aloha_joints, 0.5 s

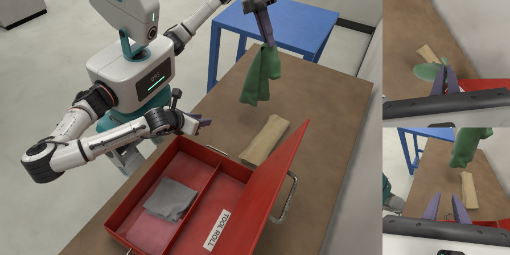R joints 122 58 -104 121 134 -45 -36, 394 -37 208, 12 78 -61, 99 -7 9, 33. L joints 147 48 -96 89 110 -95 -75, 480 243 405, 57 -14 -81, 69 -46 56, 7. Torso joints 286. Base. Camera 711 -583 904, -36 54 -76, 82 57 1
[2.558, 0.842, -1.682, 1.557, 1.922, -1.650, -1.318, 0.05, 2.134, 1.010, -1.817, 2.115, 2.335, -0.779, -0.621, 0.26, 0.286, 0.000, 0.000, 0.000]

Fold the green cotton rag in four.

[2.552, 0.893, -1.610, 1.604, 2.036, -1.646, -1.556, 0.04, 1.799, 0.926, -1.697, 2.032, 2.453, -0.532, -0.852, 0.26, 0.287, 0.000, 0.000, 0.001]
